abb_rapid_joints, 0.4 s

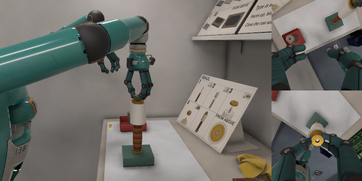R joints 128 20 -75 57 106 -98 117, 506 101 1060, -1 0 -100, 65 -76 -1, 21, tips 0 -19 145, 12 20 146, -12 18 146. L joints 111 104 -60 119 114 -89 108, 417 308 1115, 26 -15 -95, -47 -88 1, 50, tips 0 34 131, 12 -33 132, -12 -33 132. Torso joints 431. Base. Camera 414 -742 1247, 10 97 -20, 99 -10 0
T_ROB_R: MoveAbsJ [128.3,19.6,-75.0,57.4,105.8,-98.4,116.7], vmax, fine, tool0;
T_ROB_R: g_MoveTo 21.1;
T_ROB_R: Set_thumb [0.0,-19.4,145.0];
T_ROB_R: Set_index [11.5,20.0,146.4];
T_ROB_R: Set_middle [-11.5,17.7,145.8];
T_ROB_L: MoveAbsJ [110.7,103.9,-60.1,119.0,114.3,-89.0,108.1], vmax, fine, tool0;
T_ROB_L: g_MoveTo 49.6;
T_ROB_L: Set_thumb [0.0,33.9,130.9];
T_ROB_L: Set_index [11.5,-32.8,131.7];
T_ROB_L: Set_middle [-11.5,-32.7,131.8];
Set_torso [430.8];
Set_base [0.0,0.0,0.0];

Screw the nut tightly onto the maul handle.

T_ROB_R: MoveAbsJ [128.6,19.5,-76.4,57.2,107.0,-97.6,145.9], vmax, fine, tool0;
T_ROB_R: g_MoveTo 24.5;
T_ROB_R: Set_thumb [0.0,-21.8,145.1];
T_ROB_R: Set_index [11.5,22.3,146.5];
T_ROB_R: Set_middle [-11.5,20.0,145.9];
T_ROB_L: MoveAbsJ [110.4,103.7,-60.3,119.0,114.2,-88.7,108.1], vmax, fine, tool0;
T_ROB_L: g_MoveTo 49.7;
T_ROB_L: Set_thumb [0.0,33.8,130.9];
T_ROB_L: Set_index [11.5,-33.5,131.7];
T_ROB_L: Set_middle [-11.5,-32.7,131.7];
Set_torso [432.1];
